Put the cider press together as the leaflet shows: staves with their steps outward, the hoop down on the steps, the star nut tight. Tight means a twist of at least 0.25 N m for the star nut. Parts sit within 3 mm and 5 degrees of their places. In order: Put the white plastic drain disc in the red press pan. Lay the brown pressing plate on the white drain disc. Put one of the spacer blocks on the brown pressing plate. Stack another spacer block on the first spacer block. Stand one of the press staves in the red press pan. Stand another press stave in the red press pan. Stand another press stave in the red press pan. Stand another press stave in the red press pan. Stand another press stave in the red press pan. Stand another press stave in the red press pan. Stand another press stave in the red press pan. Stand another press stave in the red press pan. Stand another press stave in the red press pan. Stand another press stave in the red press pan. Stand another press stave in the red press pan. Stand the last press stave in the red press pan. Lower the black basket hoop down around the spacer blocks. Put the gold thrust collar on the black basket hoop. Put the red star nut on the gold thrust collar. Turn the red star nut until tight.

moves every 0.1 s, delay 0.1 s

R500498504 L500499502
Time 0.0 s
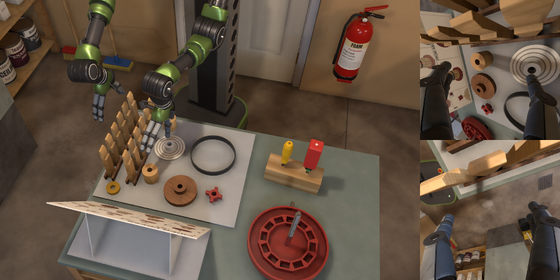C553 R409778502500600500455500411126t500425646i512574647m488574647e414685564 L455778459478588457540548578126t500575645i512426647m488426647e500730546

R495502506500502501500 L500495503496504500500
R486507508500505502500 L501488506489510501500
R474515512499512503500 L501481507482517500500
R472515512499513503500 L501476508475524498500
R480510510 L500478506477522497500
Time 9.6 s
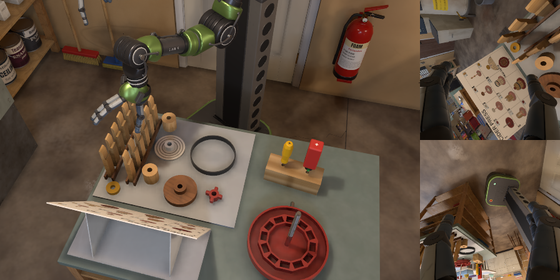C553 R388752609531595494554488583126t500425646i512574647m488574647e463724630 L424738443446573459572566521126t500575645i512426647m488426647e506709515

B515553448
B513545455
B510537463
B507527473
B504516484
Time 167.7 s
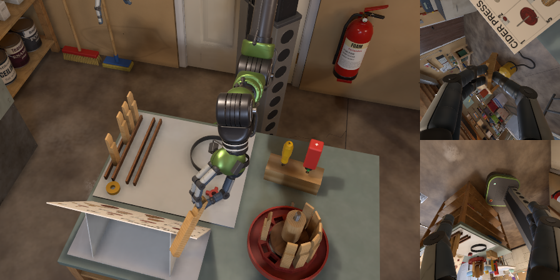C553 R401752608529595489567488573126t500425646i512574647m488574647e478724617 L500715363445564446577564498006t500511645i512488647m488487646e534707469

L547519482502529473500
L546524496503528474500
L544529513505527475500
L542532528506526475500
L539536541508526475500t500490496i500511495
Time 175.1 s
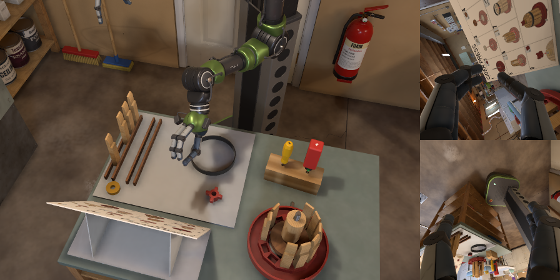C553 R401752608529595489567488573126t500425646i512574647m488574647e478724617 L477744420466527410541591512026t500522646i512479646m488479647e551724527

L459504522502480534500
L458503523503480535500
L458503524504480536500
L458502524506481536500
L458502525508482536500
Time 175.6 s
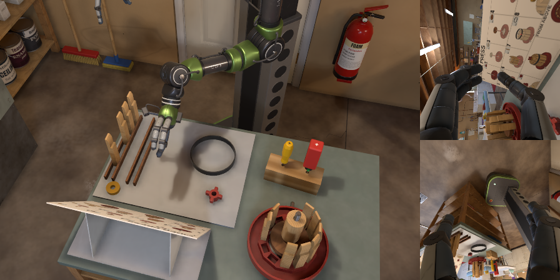C553 R401752608529595489567488573126t500425646i512574647m488574647e478724617 L457746431487517402482596519026t500522646i512479646m488479647e545724521

L457502526510483536500
L457502527512484537500
L456503528514485537500
L455503529516485537500
L455505530518486536500
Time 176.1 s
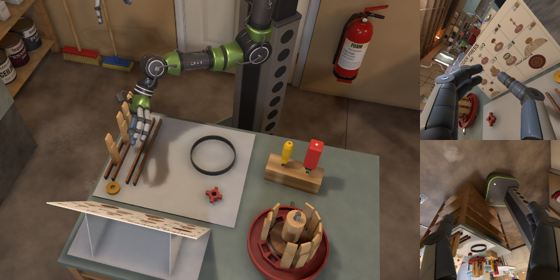C553 R401752608529595489567488573126t500425646i512574647m488574647e478724617 L440747441498528404435573522026t500522646i512479646m488479647e533723518

L454508531520487534500
L456514531522489533500
L458519529524490531500
L466526525523491527500
L475530519520493522500
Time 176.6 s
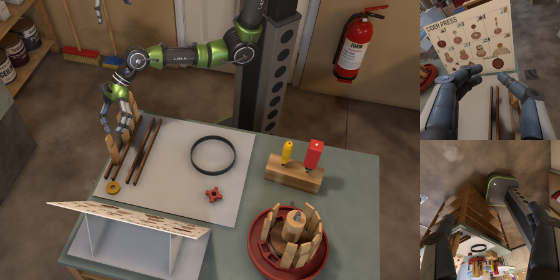C553 R401752609529595489567488573126t500425646i512574647m488574647e478724617 L421753454495555416406526522026t500522646i512479646m488479647e524721517

L486531512515495514500
L494527506509498508500
L499517502504499504500
hold
L502502500
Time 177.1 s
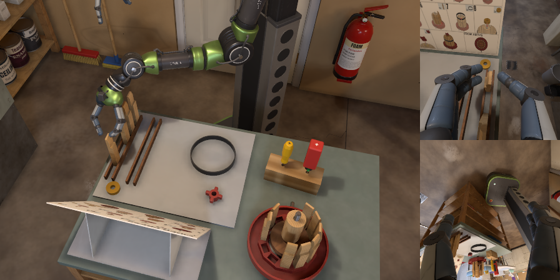C553 R401752608529595489567488573126t500425646i512574647m488574647e478724617 L415764458490567426402506519026t500522646i512479646m488479647e522721516

hold
hold
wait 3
L502499498
hold
hold
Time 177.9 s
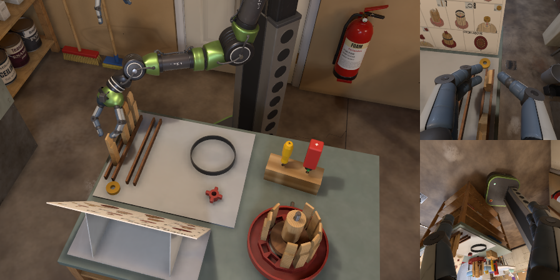C553 R401752608529595489567488573126t500425646i512574647m488574647e478724617 L415764458489567426402506519026t500522646i512479646m488479647e523721516

hold
hold
L502506500
L502513500501499500500
L502518500
L501517500t500495500i500504500m500504500
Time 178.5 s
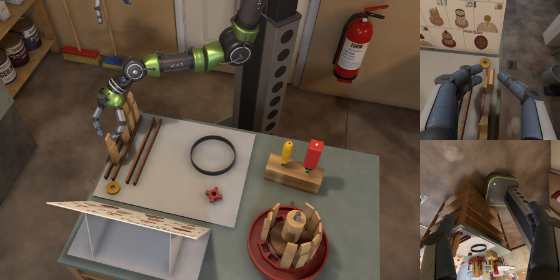C553 R401752609529595489567488573126t500425646i512574647m488574647e478724617 L416768458490567426402506519026t500522646i512479646m488479647e522721516

L501515500i500505500m500505500
L501510500t500494500m500505500
Lt500494500i500505500m500505500
Lt500494500i500505500m500505500
Lt500494500i500505500m500505500
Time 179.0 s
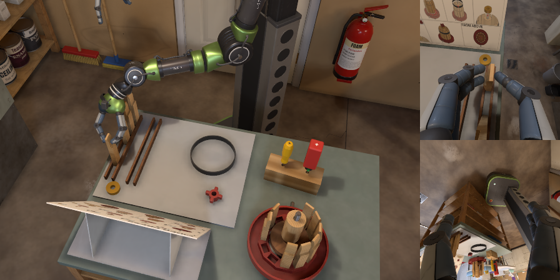C553 R401752608529595489567488573126t500425646i512574647m488574647e478724617 L416772458490567427402506518013t500514646i512485647m488485647e522721516

Lt500494500i500505500m500505500
Lt500498499i500501499m500501499
Lt500494497i500504498m500504498
Lt500490495i500507497m500508497
Lt500488494i500510496m500510496
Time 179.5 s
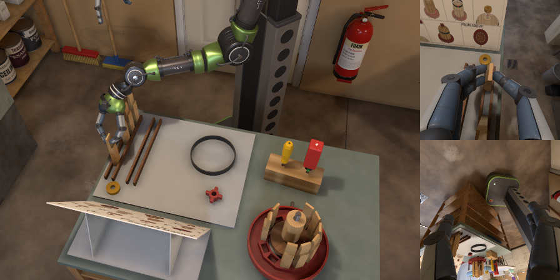C553 R401752608529595489567488573126t500425646i512574647m488574647e478724617 L416772458490567427402506518007t500511646i512487647m488487647e522721516

L501493500
L501480500
L503463500497501498500
L506447499491504492500
L512440496484507485500
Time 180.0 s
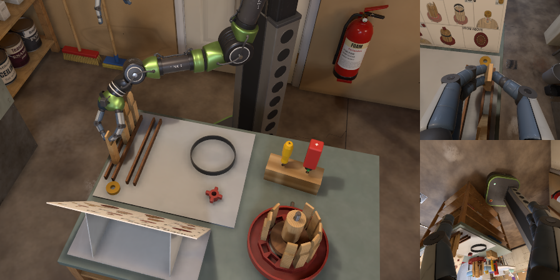C553 R401752608529595489567488573126t500425646i512574647m488574647e478724617 L416762457491565425402509520006t500510645i512487646m488488646e523721516

L519441491479509479500
L527450486476511474500
L534461482475513470500
L539473479476514467500
L541483476477515466500
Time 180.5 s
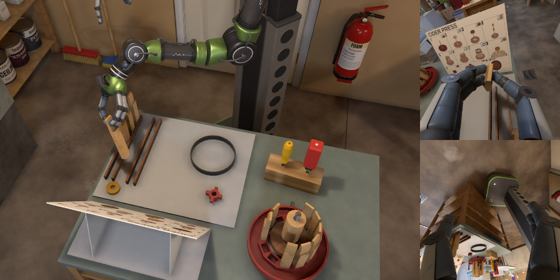C553 R401752609529595489567488573126t500425646i512574647m488574647e478724617 L426743452496542409415546526006t500510645i512487646m488488646e528722518

L542490475479516465500
L542495475481517465500
L541499477483518464500
L540502478485518464500
L540504478487519463500
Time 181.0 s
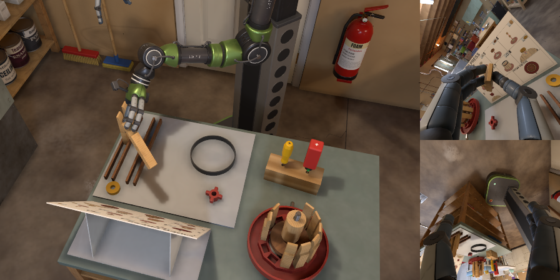C553 R401752608529595489567488573126t500425646i512574647m488574647e478724617 L443739442487518403457587522006t500510645i512487646m488488646e540724520

L540505479489519463500
L539505480490520463500
L539505481492521464500
L538505482494521464500
L538505484496521464500
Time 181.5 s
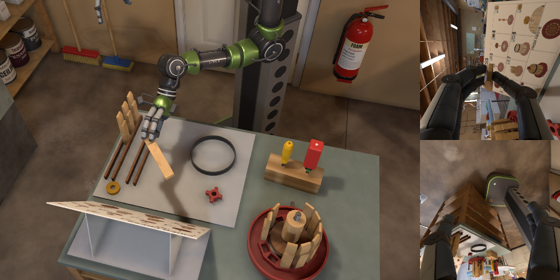C553 R401752608529595489567488573126t500425646i512574647m488574647e478724617 L458741433466516407514598512006t500510645i512487646m488488646e551724525

L538505486497521464500
L538505487498521465500
L538505488500522465500
L538504489501522465500
L539504491503522464500
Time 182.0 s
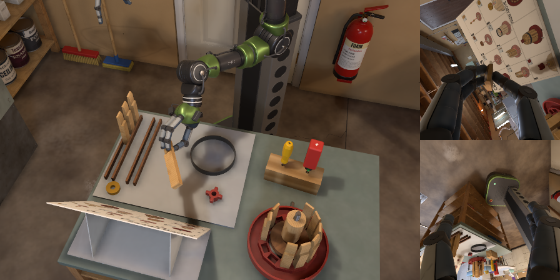C553 R401752608529595489567488573126t500425646i512574647m488574647e478724617 L474744427451535420562578497006t500510645i512487646m488488646e554724529

L539504492504522465500
L539503493506522465500
L539503494507522465500
L539502495508522465500
L539502496510522465500
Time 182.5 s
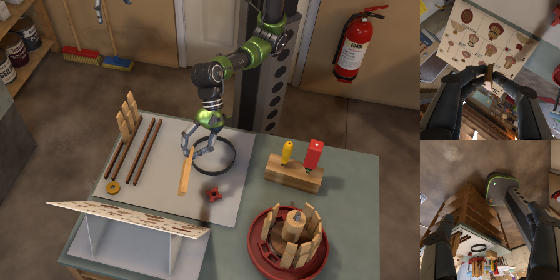C553 R401752608529595489567488573126t500425646i512574647m488574647e478724617 L492746424455569443589535472006t500510645i512487646m488488646e550724528

L540503496512522465500
L541503496513521465500t500490496i500510496m500510496
L541503496514521465500
L541502495516521466500
L542502494518521466500
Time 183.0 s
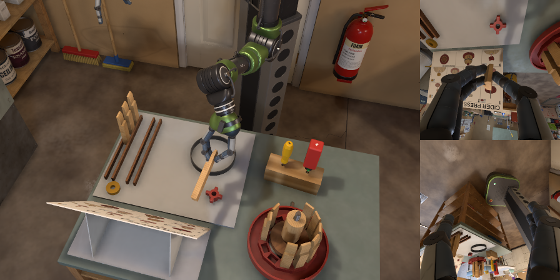C553 R401752608529595489567488573126t500425646i512574647m488574647e478724617 L507748423480592466586500449006t500511645i512487646m488488646e545724520

L543503492520520466500
L545504490521520467500
L546504487522519468500
L547505482524518468500
L547505477526517469500
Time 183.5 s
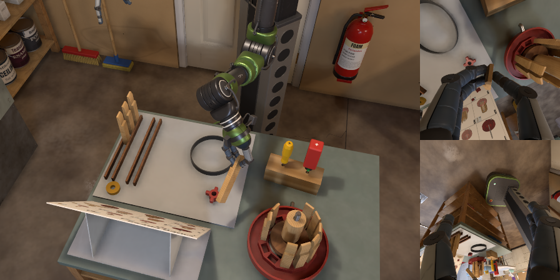C553 R401752608529595489567488573126t500425646i512574647m488574647e478724617 L527750419521598496562483424006t500511645i512488646m488488646e539723508

L547507471527516471500
L548508466527515473500
L545511464525513477500
L539513465522511481500
L530516469517508486500
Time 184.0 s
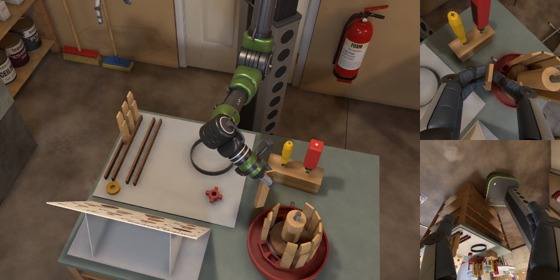C553 R401752608529595489567488573126t500425646i512574647m488574647e478724617 L547754406559577523539497408006t500511645i512488646m488488646e535718490

L519518476511505491500
L510516484505503496500
L504510493
hold
L501500501
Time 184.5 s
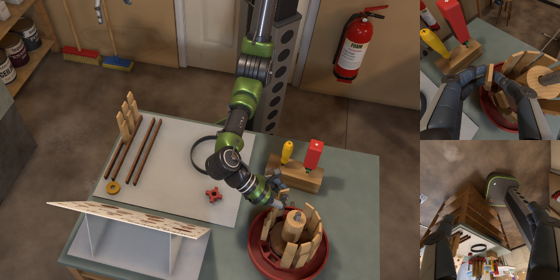C553 R401752608529595489567488573126t500425646i512574647m488574647e478724617 L554760398569567529534506406006t500511645i512488646m488488646e534714481

hold
hold
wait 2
L500499501
L499499502
hold
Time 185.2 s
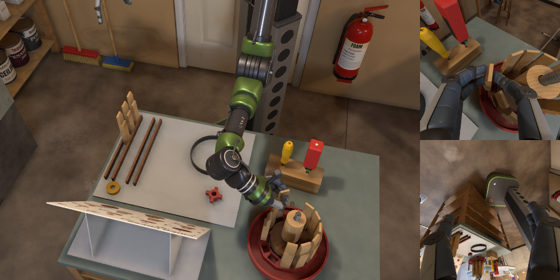C553 R401752608529595489567488573126t500425646i512574647m488574647e478724617 L554760398568567528534505406006t500511645i512488646m488488646e534714482

hold
hold
hold
L502499498
L503499496
L503499494
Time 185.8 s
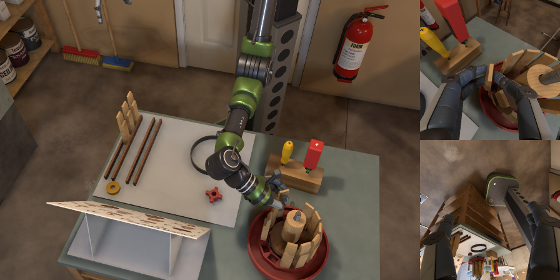C553 R401752608529595489567488573126t500425646i512574647m488574647e478724617 L554760397568567528534505406006t500511645i512488646m488488646e534714481

L503499494501500501500
L503499494
L504499495501499501500
L503499495
L503501496
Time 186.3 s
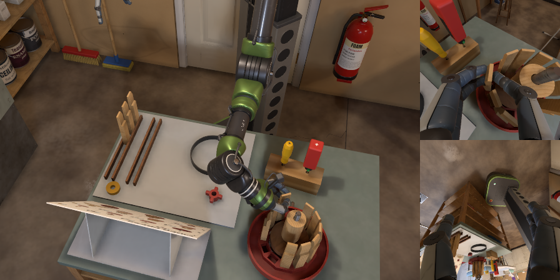C553 R401752608529595489567488573126t500425646i512574647m488574647e478724617 L555760395568568529534507406006t500511645i512488646m488488646e534712478

L502503498
L501505500
L500505501
L500506501
L500506501
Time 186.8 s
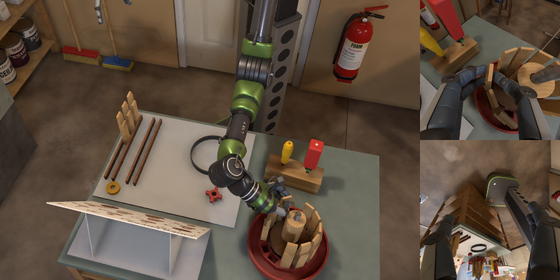C553 R401752608529595489567488573126t500425646i512574647m488574647e478724617 L555762394567568530535507406006t500511645i512488646m488488646e534712477

L501506501
L501506501
L501506501
L501506501
L501506501
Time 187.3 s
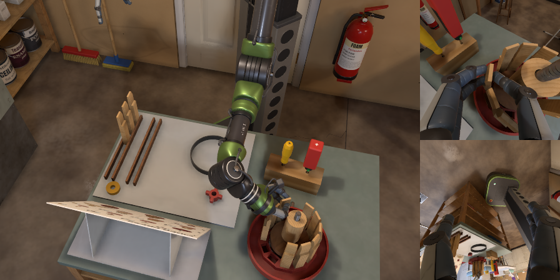C553 R401752608529595489567488573126t500425646i512574647m488574647e478724617 L555765394567568530534507406006t500511645i512488646m488488646e534712476

L500506501t500491496i500509497
L500504501t500496498i500504498m500505498
Lt500501500i500499500m500499500
L500500502t500501500i500498500m500498500
Lt500502500i500497500m500497500
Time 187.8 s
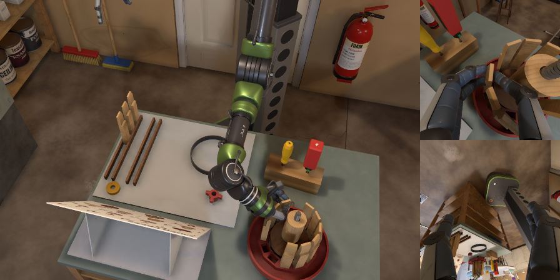C553 R401752608529595489567488573126t500425646i512574647m488574647e478724617 L555767394567568530534507406009t500513645i512486646m488486647e533711476

Lt500503500i500496500m500496500
Lt500507500i500495500m500495500
L501499501i500497500m500497500
Lt500504500
Lt500502500
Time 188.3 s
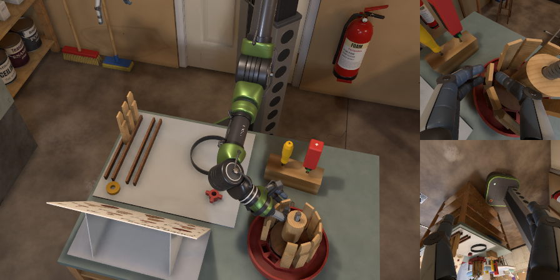C553 R401752608529595489567488573126t500425646i512574647m488574647e478724617 L555767394567568530534507406020t500519645i512482646m488482646e533711476

hold
hold
L501487501
L499475501499499502500
L494468502496497505500
